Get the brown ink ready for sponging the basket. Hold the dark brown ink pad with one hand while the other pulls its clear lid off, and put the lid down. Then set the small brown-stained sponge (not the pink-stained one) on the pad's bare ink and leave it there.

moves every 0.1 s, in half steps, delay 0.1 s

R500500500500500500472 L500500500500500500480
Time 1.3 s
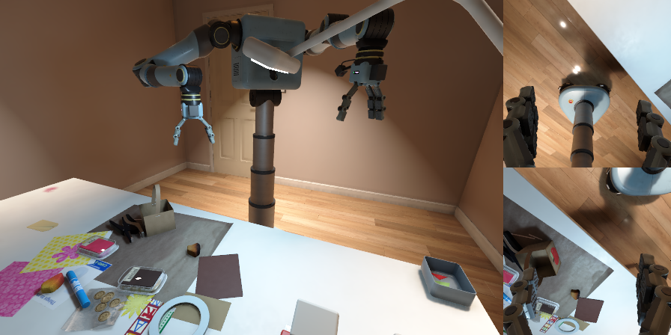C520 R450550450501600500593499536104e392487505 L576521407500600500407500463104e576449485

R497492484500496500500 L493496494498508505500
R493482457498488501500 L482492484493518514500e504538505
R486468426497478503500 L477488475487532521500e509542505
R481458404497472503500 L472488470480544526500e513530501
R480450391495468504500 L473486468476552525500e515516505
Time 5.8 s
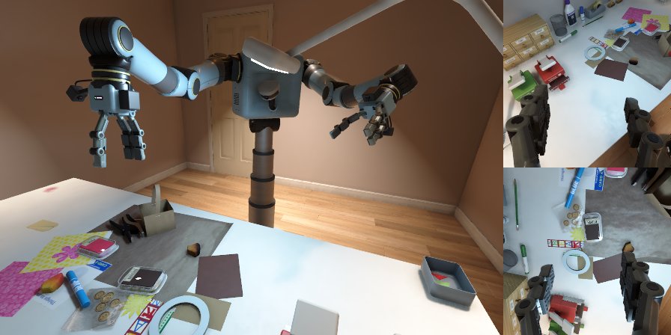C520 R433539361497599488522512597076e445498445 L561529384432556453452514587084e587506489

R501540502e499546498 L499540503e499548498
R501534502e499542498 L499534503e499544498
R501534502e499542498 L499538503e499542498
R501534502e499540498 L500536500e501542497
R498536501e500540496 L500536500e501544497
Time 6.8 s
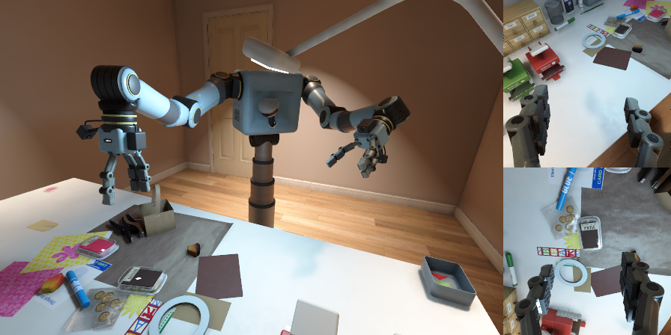C520 R433559361497599488522512597076e444521444 L561549384432556453452514587084e586529488

R501542502e498550496 L498542501e498550496
R501538502e498548496 L501538502e501550497
R501540502e498548496 L501538502e501550497
R500540500e498548496 L501540502e500550496
R500540500e498548496 L500542500e500550496
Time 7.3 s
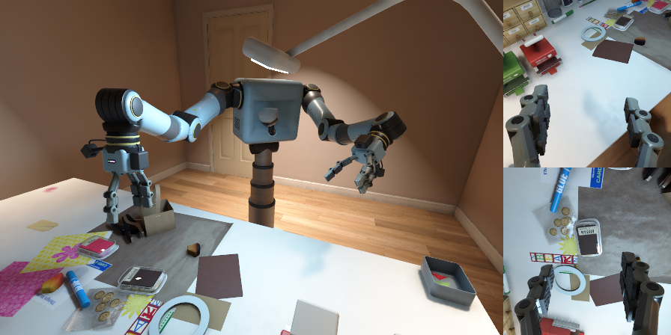C520 R433569361497599488522512597076e443533444 L561559384432556453452514587084e586542488

R501540502e498550496 L500540500500500500500e500550496
R499538503e497550497 L501538502e500550496
R499540503e497550497 L501538502e498552496
R500540500e498548496 L501538502e498552496
R501540502e498548496 L498540501e498552496
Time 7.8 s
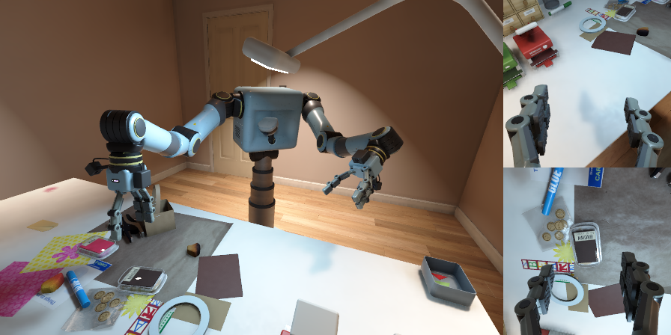C520 R433580361497599488522512597076e442546443 L561570384432556453452514587084e586555487

R499538503e497548497 L498540501e498552496
R499538503e497550497 L499540503e500552496
R500538500e498548494 L501538502e500552496
R502540499e498550494 L501540502e500552496
R500538500e496550495 L500538500e500552494
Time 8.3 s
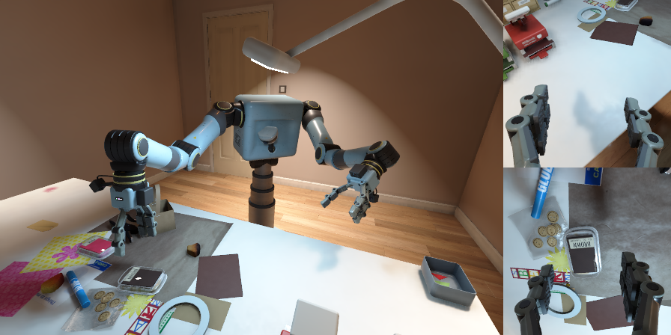C520 R433590361497599488522512597076e441558442 L561580384432556453452514587084e585568486

R499538503e496552495 L500536500e500552494
R499532503e496550495 L500532500e499552492
R501526502e496542495 L499526503e500546494
R500518500e498530496 L499518503e498534496
R501510502e499516498 L499508503e499518498
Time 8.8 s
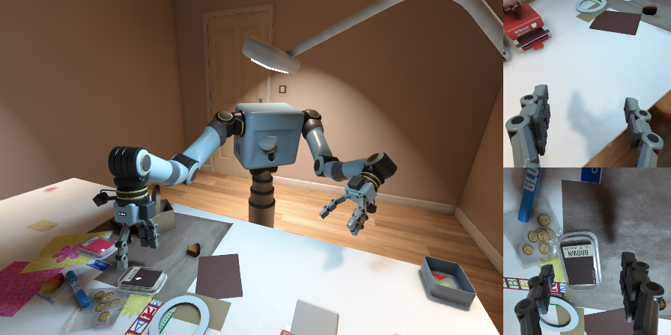C520 R433599361497599488522512597076e440571441 L561589384432556453452514587084e585582485

Re500508500 Le499508498
hold
hold
L500500500
hold
R500502500
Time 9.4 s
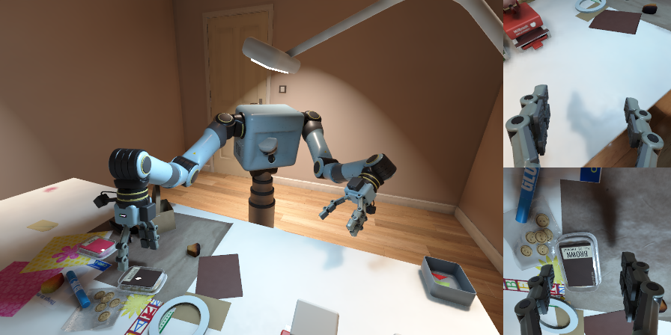C520 R433599361497599488522512597076e440573441 L560589384432556453452514587084e585584484

R495512489504494500500
R493524477510486498500
R491532469516482497500
R493538479513486499500
R501540491
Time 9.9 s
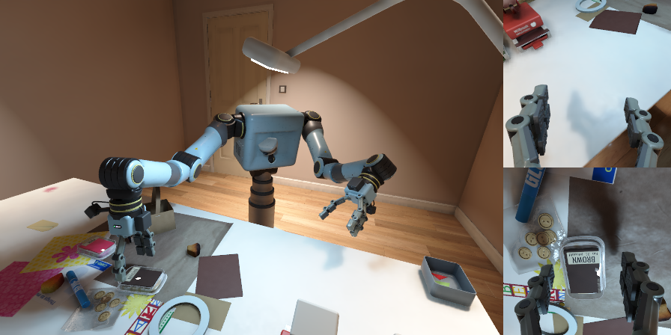C520 R431604357499600495515505599076e445564437 L560589384432556453452514587084e585584484

R499534498
hold
hold
hold
R498500501500500500480
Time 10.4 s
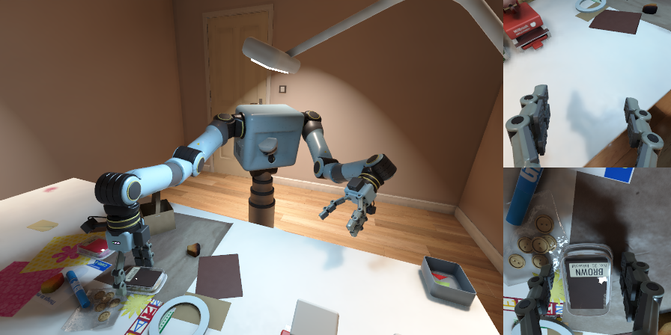C520 R431610356499600497512503599076e447561435 L560589384432556453452514587084e585584484

hold
hold
hold
hold
hold
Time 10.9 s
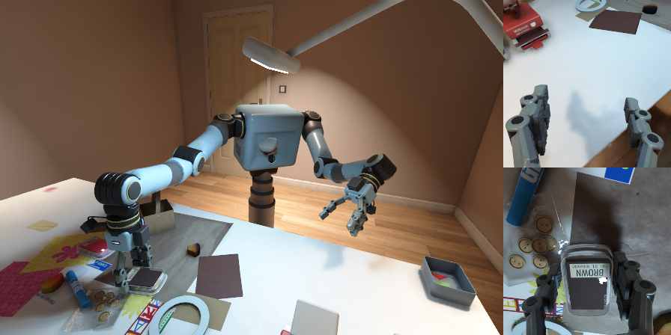C520 R431610356499600497512503599059e447561435 L560589384432556453452514587084e585584484

R501498502500500500495
hold
R506478500
R517450499500498500500 L502498499501502497500
R550438496500492504500 L504496500
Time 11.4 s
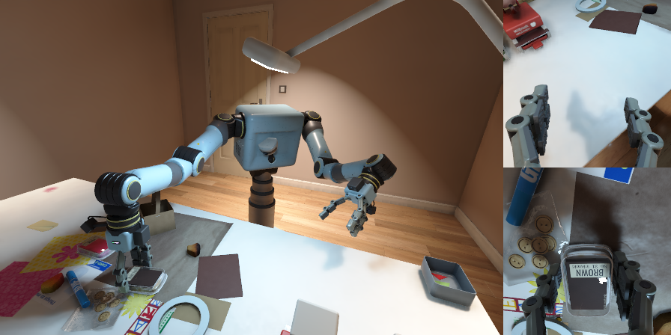C520 R431610356499600497512503599059e447561435 L560589384432556453452514587084e585584484

R591448494499488507500 L506494500501502497500
R619464493499484509500 L506496498504502498500
R628476496498482512500 L506494498504502498500
R630486499498482512500 L504492498503502497500
R630490504496482510500 L506492498503504497500
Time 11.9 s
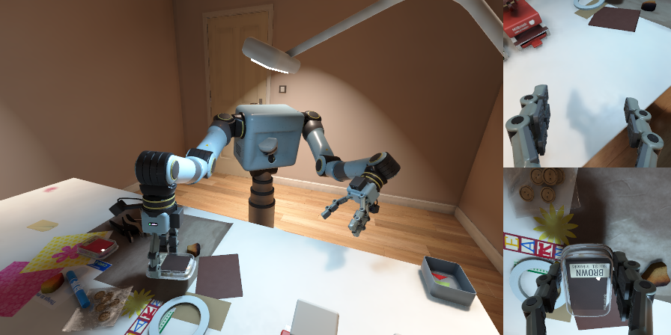C520 R450598354494600496502504600059e459563433 L562589383432559456454513588084e586580483

R629492507496482510500 L505492496503504497500
R629494508496484510500 L503494497505504496500
R631494512496484510500 L501494497505502496500
R629492517494482511500 L500494496503502497500
R627492523493482509500 L498496496501502497500
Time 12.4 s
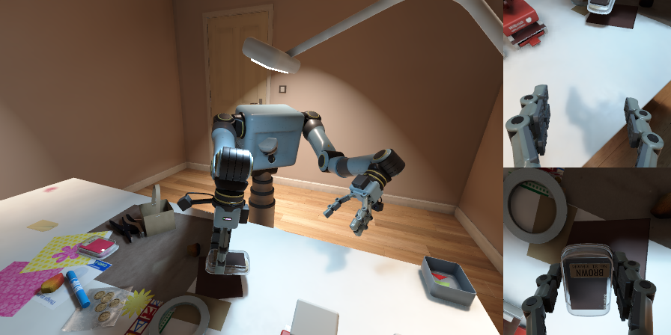C520 R487596356484598490485508599059e481567435 L562587382433562460457511590084e588574480

R626492527493482509500 L497496497501502497500
R624490532495482509500 L495498498
R624488537494482511500 L493498499
R621486540493482509500 L493500499
R619488541493482509500 L493500499
